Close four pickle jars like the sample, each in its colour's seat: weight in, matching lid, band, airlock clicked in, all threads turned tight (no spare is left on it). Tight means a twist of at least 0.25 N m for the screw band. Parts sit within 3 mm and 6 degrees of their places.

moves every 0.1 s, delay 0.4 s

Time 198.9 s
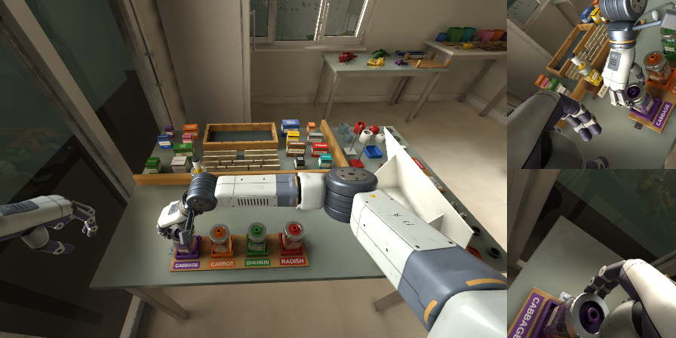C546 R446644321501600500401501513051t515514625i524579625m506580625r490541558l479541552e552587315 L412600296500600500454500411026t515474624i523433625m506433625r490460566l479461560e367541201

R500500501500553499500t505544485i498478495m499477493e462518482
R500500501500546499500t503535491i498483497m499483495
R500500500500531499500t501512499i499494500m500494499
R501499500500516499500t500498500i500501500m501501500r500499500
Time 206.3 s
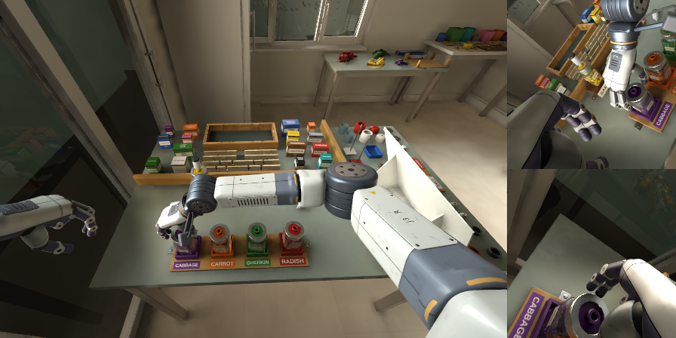C546 R446645320501600501400501501068t515505625i523588625m506588625r490540566l479539560e551584316 L412600296500600500454500411026t515474624i523433625m506433625r490460566l479461560e367541200

R500500500500473500500t500510500i500489500
R499499500500486500500t500507499i500500499m500499499r500500499l500500499
Rt501526496i499494499m500492497r500500497l500500498
R500500499t503542489i499485497m500484494l501500497
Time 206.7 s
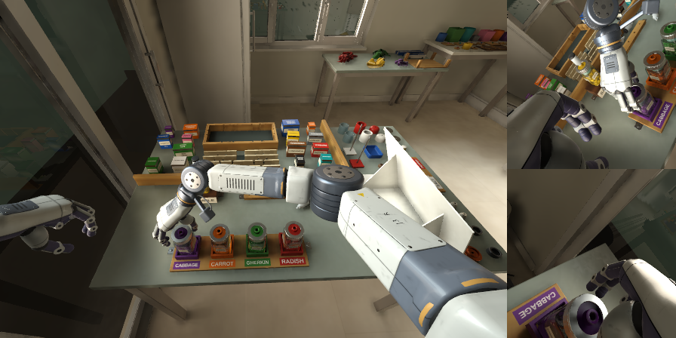C546 R447645320500600500419500441059t515509625i523583626m506582626r490540566l479539560e540586314 L412600296500600500454500411026t515474624i523433625m506433625r490460566l479461560e367541201

R500500499500506500500t503542488i498482497m500481494r500500497
R500500499500520500500t503545485i498476495m500474492r500500497l501501497
R499500500500533500500e530498507
R500500500500540500500r500500497l500501498
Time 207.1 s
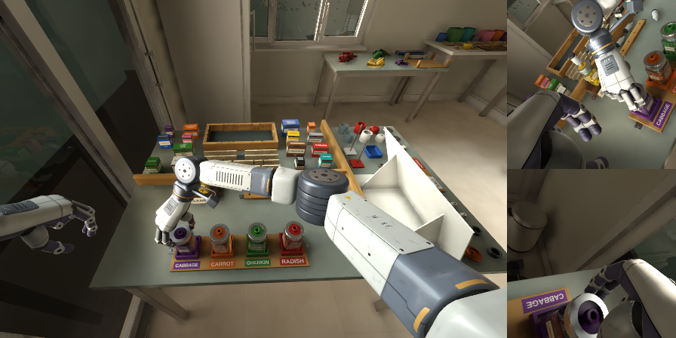C546 R447645320500600500431500428053t516512624i523580625m506580625r490540565l478539559e536586313 L412600296500600500454500411026t515474624i523433625m506433625r490460566l479461560e368541200

R500500500500543500500t503541487i498480496m500477493r500501497l500500498e528501504
R500500500500543501500t503535491i498483497m500481495l500500498e523512498
R499501500500543500500t502528494i498487498m500485497r500501497l500501498
R499501500500543500500t502523496i498490499m500487498l500501498
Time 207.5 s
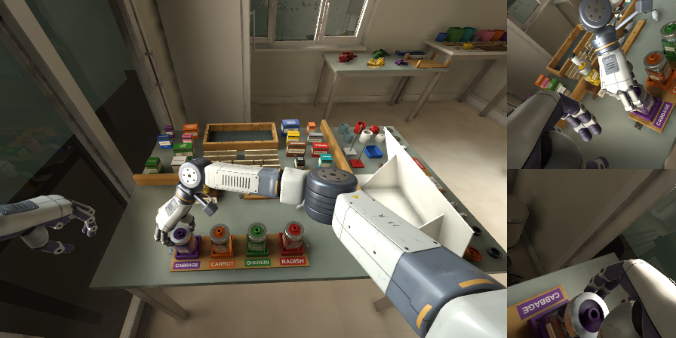C546 R447645320501600500416501446050t515514625i524578625m506579625r490540561l479540555e543586314 L412600296500600500454500411026t515474624i523433625m506433625r490460566l479461560e367541200

R499501500500545500500t502520497i498491499m500488498r500501498
R499501500500549500500t502518497i498492499l500501499
R499501501500553499500t503522497i498489499m500486497r499502499
R500501501500556499500t504533492i498484497m500481495
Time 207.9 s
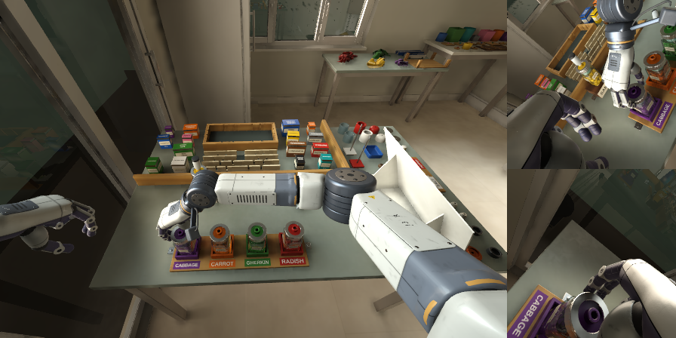C546 R446645320500600500400500502051t514513625i525578625m506580625r490541558l479540553e552588315 L412600296500600500454500411026t515474624i523433625m506433625r490460566l479461560e367541200

R500500500500554499500t505544486i498478495m499476492
R500500500500548499500t504542488i498480496m499478493e463514482
R500500500500535499500t502519497i499491499m500490498
R501499500500520499500t500499500i500501500m501501500
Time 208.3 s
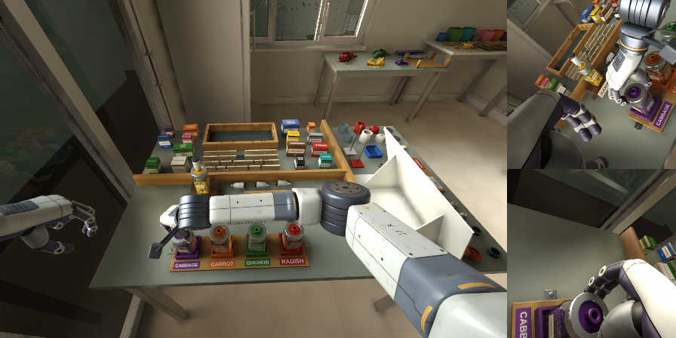C546 R446645321500600500422500563052t514513624i524579625m506580626r490542556l478542551e549596311 L412600296500600500454500411026t515474624i523433625m506433625r490460566l479461560e367541200

R501499499499509499500t500497500i500503500m501503500
Rt500495500i500505500m500504500
Rt501492500i499509500m500508500r500499502l500499501
R500500500t501495500i499508500m500508500r500498506l501498505
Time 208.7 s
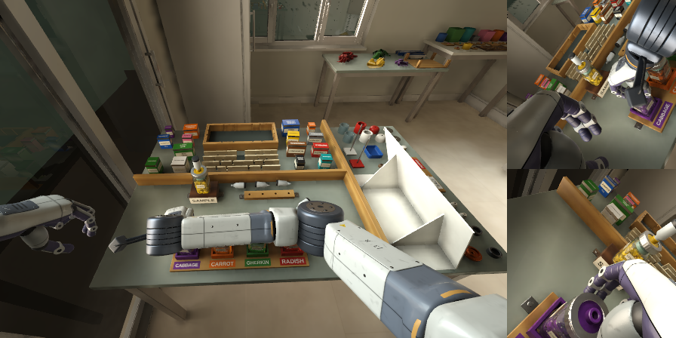C546 R446645321499600500475500597051t515513625i524578625m505579625r489543556l478542551e536602304 L412600296500600500454500411026t515474624i523433625m506433625r490460566l479461560e368541201

Ri499504500m500504500r500499504l500499503
R500500500500496500500t500501500r501497504l501499505
R500500500500483500500i500499500m500498500r501498504l501499504
R500501500500469500500
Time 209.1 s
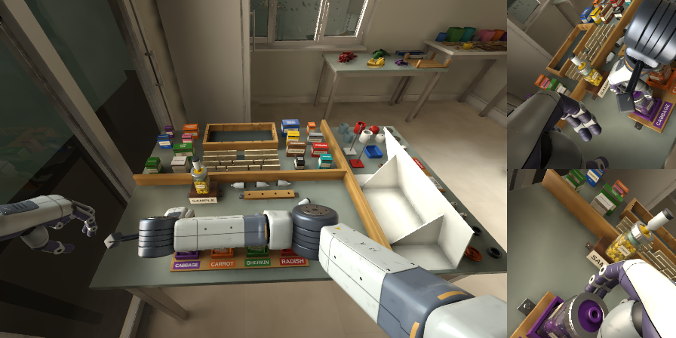C546 R446645321500600500483500599062t515507625i524584625m506585626r490543556l478542551e534603302 L412600296500600500454500411026t515474624i523433625m506433625r490460566l479461560e367541201

R501501500500456500500r500500502l500500502e534486518
R501501500500448500500r499500502
R501500500500444500500l500500501
R501500499499445500500r500501501e523472518
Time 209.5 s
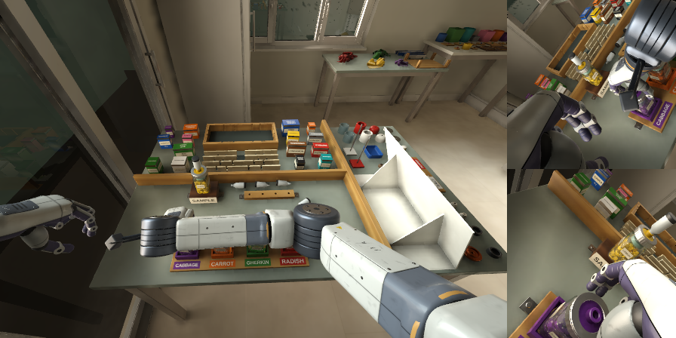C546 R446645321500600500474500597068t515505625i523588625m506589626r490539562l478540557e536602304 L412600296500600500454500411026t515474624i523433625m506433625r490460566l479461560e368541201

R500500499499449501500r500501501
R500500500499454501500
R500500500499457501500e495481508
R500499501500458501500
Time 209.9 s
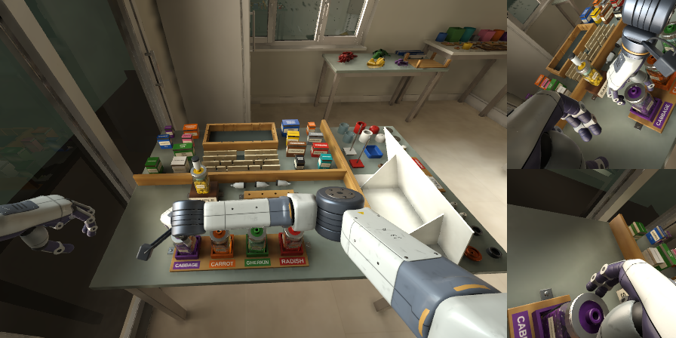C546 R446645320501600500420501560067t515506625i524588625m506588626r490539565l478539559e549596311 L412600296500600500454500411026t515474624i523433625m506433625r490460566l479461560e367541200

R500499501500460501500t500503500i500496500m500496500
R500500500499461501500t500511500i500488500m500488500
R500500499499465500500t500511500i500488500
R500500499500476500500t500501500i500499500m500500499
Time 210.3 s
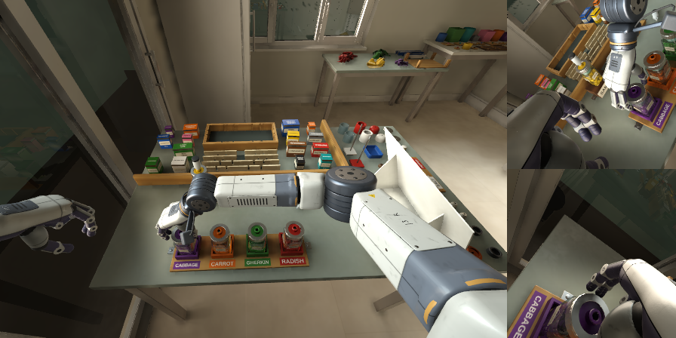C546 R447645320501600500400501497067t515506625i524588625m506588626r490540566l478539559e551586316 L412600296500600500454500411026t515474624i523433625m506433625r490460566l479461560e367541201

Rt501516498i499497499m500496498r500500498l500500499
Rt502533493i499488498m500488496r500500497l501500497
R500500500500501500500t503544487i498480496m500481494
R499500500500510500500t502541488m500480494r500500497l501501497
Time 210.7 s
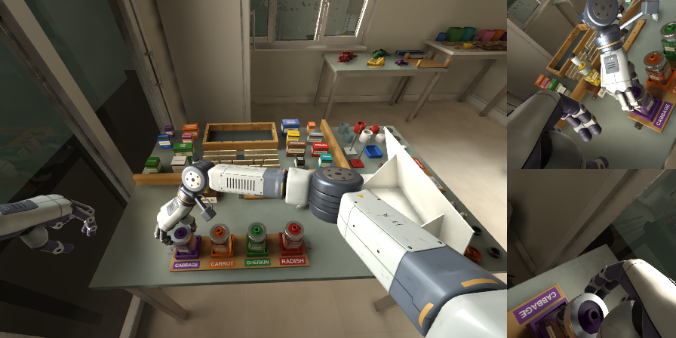C546 R447645320500600500418500443054t515510625i524579626m506580626r490540566l478539559e541586314 L412600296500600500454500411026t515474624i523433625m506433625r490460566l479461560e367541200

R499500500500523500500t502544486i498475495m500475493r500500497e519496505
R499500500500535500500t503544485l500500498
R500501500500540500500t503543486i498476495m499476493r500500497l500500498e525502502
R500501500500543500500t503540488i498480496m499480494l500500498e521514496
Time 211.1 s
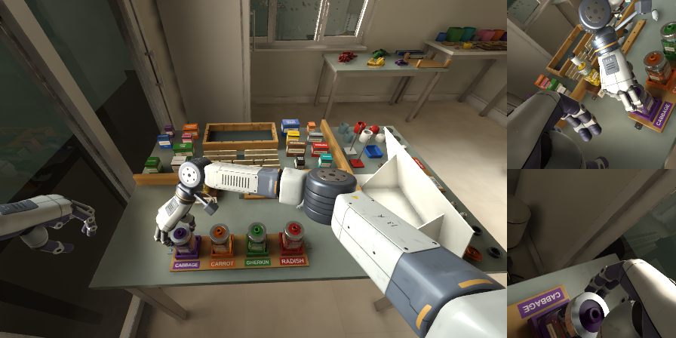C546 R447645320500600500420500440051t517514624i524580625m506580625r490540563l479539557e540586314 L412600296500600500454500411026t515474624i523433625m506433625r490460566l479461560e367541200

R500500500500544500500t502534491i498484497m499483496r500501497l500501498
R499500501500544500500t502528494i498487498m500486497l500501498
R499500501500547500500t502523496i498489499m500488498r500501498l500501498
R499500501500551500500t502520497i498491499m500489498r500501498
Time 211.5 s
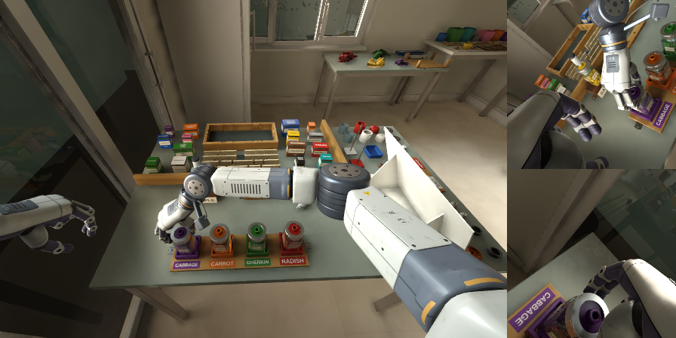C546 R446645320501600500403501477050t515513625i525578625m506579625r490540560l479540555e549585316 L412600296500600500454500411026t515474624i523433625m506433625r490460566l479461560e367541201

R499500501500553500500t502519497l500501499
R500500501500552499500t502522496i498489498m500488497r499502499
R500500501500543499500t503532493i498484497m500483496
R500500500500531499500t505543487i498478495m500477493
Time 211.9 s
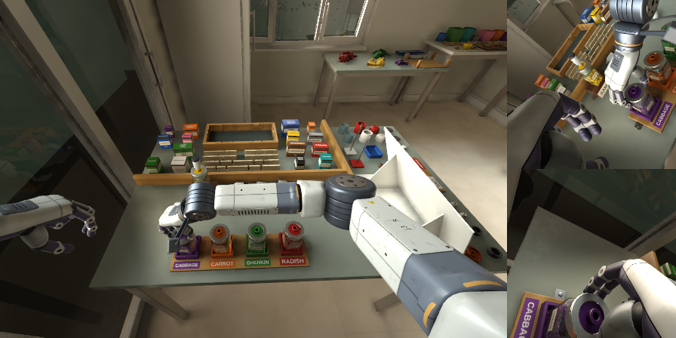C546 R446645320500600500407501537051t515513625i525578625m506580625r490541557l478541552e552592313 L412600296500600500454500411026t515474624i523433625m506433625r490460566l479461560e367541200

R501500500500517499500t508545486i497478495m499476493
Rt510544486
R502500501500502499500t512541488i497482496m498478493
Rt513536491i497484497m498481495
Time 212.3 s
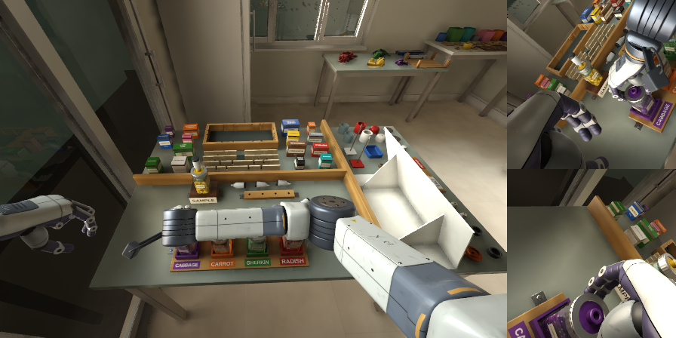C546 R446645321499600499451500587051t513513624i524578625m507580625r490543556l478542551e543602306 L412600296500600500454500411026t515474624i523433625m506433625r490460566l479461560e368541200

Rt513530494i497487498m498484496
R502500501499505499500t513521497i497491499m498488498
R502500501499513499500t512517498i498493499m498490498
R502500501500516499500t509515498i498494499m498491498
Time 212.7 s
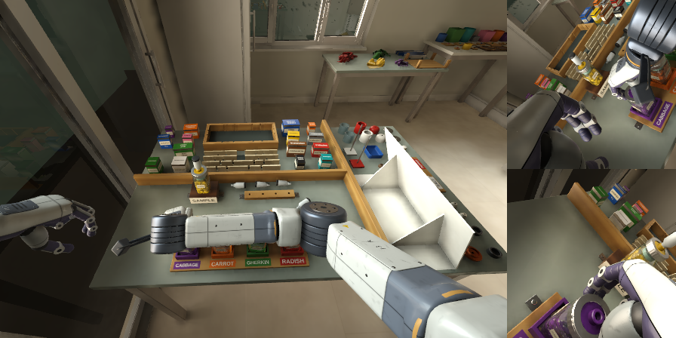C546 R446645321499600500463500593050t510514624i525577625m508580625r490543556l478542551e539603304 L412600296500600500454500411026t515474624i523433625m506433625r490460566l479461560e368541201

R502500500500511500500t508519497i498492499m499488497
Rt501526495i498488498m499483496
Rt501536490i498483496m499478493
Rt501537489i498483496m499477493
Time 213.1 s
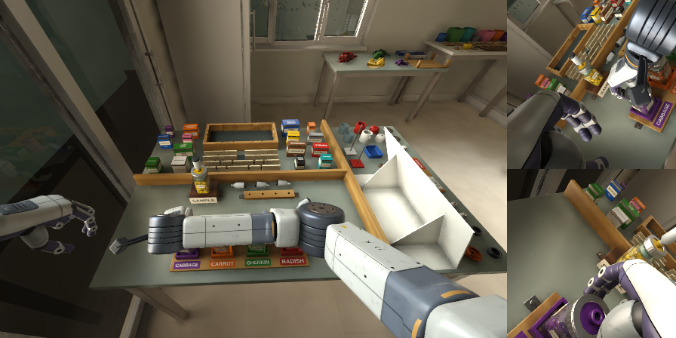C546 R446645321500600500469500595051t515513625i524577625m507580626r490543556l478542551e537603303 L412600296500600500454500411026t515474624i523433625m506433625r490460566l479461560e368541200

R504501501500502499500t501535490i498484496m499478493
R504501501500508499500t501533491i498486497m499479494e493499499
R504501501500515499500t500529492i498488497m499483495e488500495
R504501501500514499500t500524494i498490498m499485496e489501495
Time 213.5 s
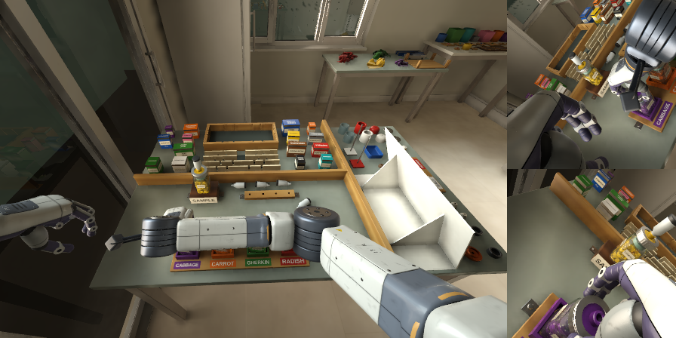C546 R446645321499600500478500598047t520516624i524575625m506580625r490543556l478542551e536604302 L412600296500600500454500411026t515474624i523433625m506433625r490460566l479461560e368541200

Rt503520496i498493499m499487497
Rt505517497i498495499m498487497
R506501501t506516498m498488498
Rm498486497
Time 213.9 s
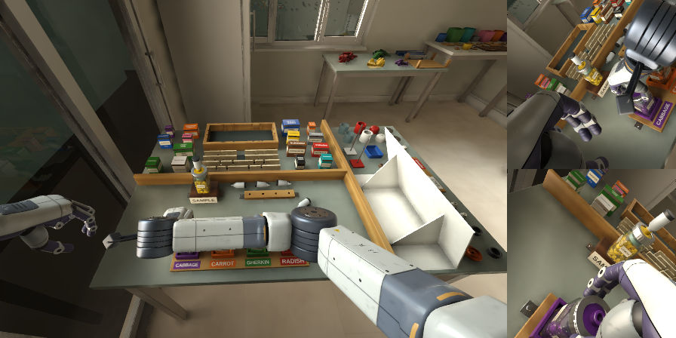C546 R446645321499600500486500599047t517516624i524575625m507581625r490543556l478542551e533604301 L412600296500600500454500411026t515474624i523433625m506433625r490460566l479461560e368541201

R505501501499506499500t506523496i498492499m498482496e497497501
R505501501499513499500t506531493i498488498m498479494e490492502
R506501501500516499500t506534491i498486497m498477493e488493500
R506502501500511498500t501526493i498490498m498482495e492497499
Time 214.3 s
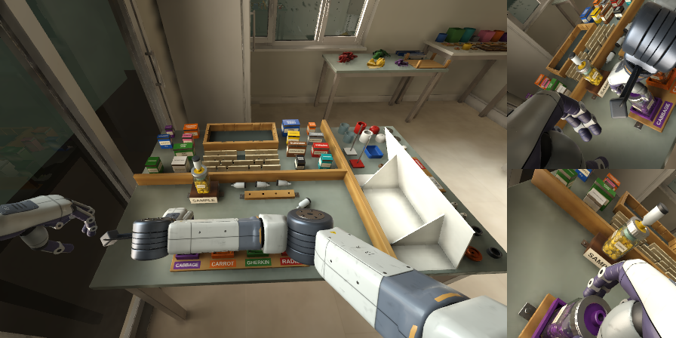C546 R446645321499600500492500600048t515515624i524575625m508581625r490543556l478542551e532604300 L412600296500600500454500411026t515474624i523433625m506433625r490460566l479461560e368541200

R507502500t500520496i498494499m497484496e497500499
Rt501515497i499497500m497487497
R508502500499502499500t501510498i499499500m497489497
Rt501506499i499499500m498491498
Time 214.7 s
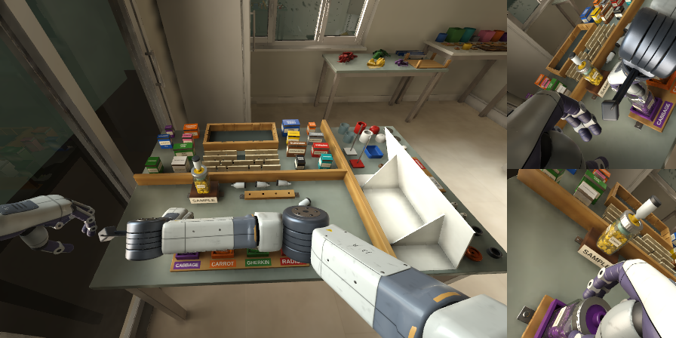C546 R445645321499600500504500600043t519519624i524572625m508580625r490543556l478542551e529602301 L412600296500600500454500411026t515474624i523433625m506433625r490460566l479461560e368541200

R507502501499500499500t500503500i500499500m499496500
R506501500499498499500t499500500i499500500m501500500
R505501500500498499500t499499500i499502500m501503500
R504501500500499499500t498497500i499504500m501505500
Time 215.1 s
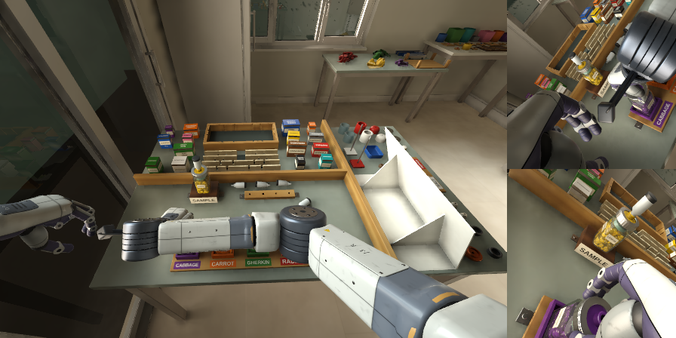C546 R445645321499600500507500600044t518519624i524573625m508581625r490543556l478542551e528602300 L412600296500600500454500411026t515474624i523433625m506433625r490460566l479461560e368541200

Rt497487500i499514500m499513500r500499502l500500502
Rt495486500i500515500m499508500r500498506l501498505
Rt496489499i500511499m498501499r500499504l501497505
R499501500500498500500t498498500i500502500r500499503l501498505
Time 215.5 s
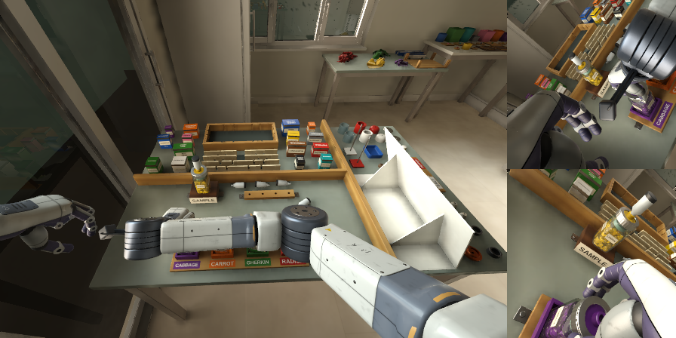C546 R446645321500600500505500600049t520516624i524575625m508583626r490543556l478542551e528602301 L412600296500600500454500411026t515474624i523433625m506433625r490460566l479461560e368541201

R499501500500490500500t500502500i500498500m499497500r501498503l500500503
R500500500500480500500t500503500r501498503l500500502
R501500500499469500500r500499503l500500502
R501500499499462500500e533489517
